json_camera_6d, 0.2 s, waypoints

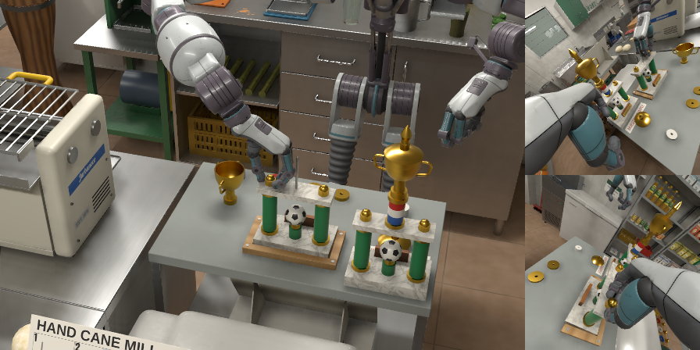R 17 4 1840, -1 81 58, 94 21 -28, 20, tips 22 38 153, 33 78 154, 9 78 155. L 457 -78 1804, 0 81 59, 72 -41 56, 29, tips 24 -24 133, 24 -92 135, 9 -54 93. Base. Camera 1273, 0 -81 -58
{"right": {"position": [0.017, 0.004, 1.840], "rotation": [0.352, -0.543, 0.762, 0.936, 0.212, -0.281], "gripper": 0.020, "thumb": [0.022, 0.038, 0.153], "index": [0.033, 0.078, 0.154], "middle": [0.009, 0.078, 0.155]}, "left": {"position": [0.457, -0.078, 1.804], "rotation": [-0.690, -0.425, 0.586, 0.724, -0.406, 0.558], "gripper": 0.029, "thumb": [0.024, -0.024, 0.133], "index": [0.024, -0.092, 0.135], "middle": [0.009, -0.054, 0.093]}, "base": [0.000, 0.000, 0.000]}

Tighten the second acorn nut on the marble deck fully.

{"right": {"position": [0.017, 0.005, 1.841], "rotation": [0.633, -0.442, 0.635, 0.774, 0.377, -0.508], "gripper": 0.000, "thumb": [0.024, 0.063, 0.144], "index": [0.032, 0.067, 0.150], "middle": [0.008, 0.066, 0.149]}, "left": {"position": [0.457, -0.078, 1.804], "rotation": [-0.699, -0.421, 0.578, 0.715, -0.408, 0.567], "gripper": 0.030, "thumb": [0.024, -0.023, 0.134], "index": [0.025, -0.093, 0.136], "middle": [0.009, -0.055, 0.092]}, "base": [0.000, 0.000, -0.001]}
